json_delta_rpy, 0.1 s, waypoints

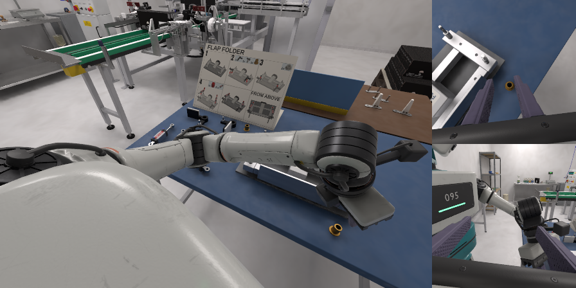R 349 -67 316, -40 91 -11, 91 39 -14, 128. L 480 5 95, 44 -25 -86, -49 -87 0, 40. Base. Camera 127 61 482, 50 54 -67, 73 -68 0

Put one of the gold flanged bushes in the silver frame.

{"right": {"position": {"x": 0.0, "y": 0.1, "z": 0.0}}, "left": {"position": {"x": -9.7, "y": -1.2, "z": -8.6}, "rotation": {"roll": 0.2, "pitch": 0.3, "yaw": -1.4}}}
